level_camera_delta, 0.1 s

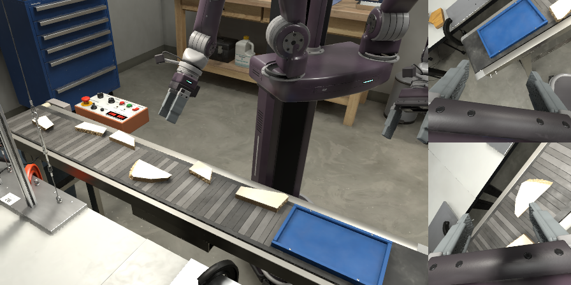R -126 487 870, -43 78 -45, -34 33 88, 91. L 486 472 752, -42 72 -55, -35 43 83, 94. Base. Camera 703, 0 55 83, 100 -1 0

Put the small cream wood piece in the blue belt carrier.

R488515498507513489500 L500500500 B500500500
